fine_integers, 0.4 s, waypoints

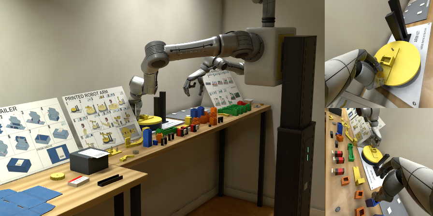R 528 -86 192, 0 0 -100, 74 67 0, 53, tips 13 16 134, 26 85 136, 7 85 136, -11 44 71. L 701 242 86, 0 0 -100, -77 64 0, 19, tips 16 -33 134, 26 -69 136, 6 -69 135, -11 -47 60. Base. Camera -758 2057 604, 57 -80 -20, -82 -58 0
52818,-8640,19173,12772,28693,13,5273,1298,1645,13402,2608,8545,13574,666,8531,13566,-1064,4373,7083,70131,24183,8551,-13363,28404,19,1936,1576,-3343,13390,2580,-6855,13553,620,-6942,13522,-1077,-4693,6036,0,0,0

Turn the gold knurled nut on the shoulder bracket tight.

52852,-8674,19132,12774,28700,20,5318,1296,1633,13402,2610,8595,13574,643,8585,13563,-1068,4385,7026,70144,24025,8568,-15130,27522,31,2156,1574,-3234,13392,2574,-6958,13553,621,-7042,13522,-1075,-4620,6070,1,-2,-1
